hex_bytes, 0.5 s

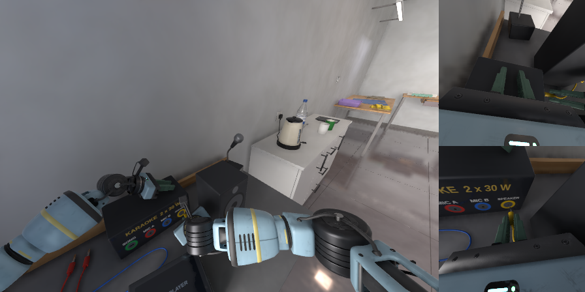R -123 509 363, -36 64 68, 72 -27 64, 10. L -212 444 469, 62 54 56, 67 1 -74, 24. Base. Camera 1364, 0 48 88, 100 0 0

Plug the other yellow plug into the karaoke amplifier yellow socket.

7EF7BC953800800800FFF7FF7FF7FF800800800C83800800800
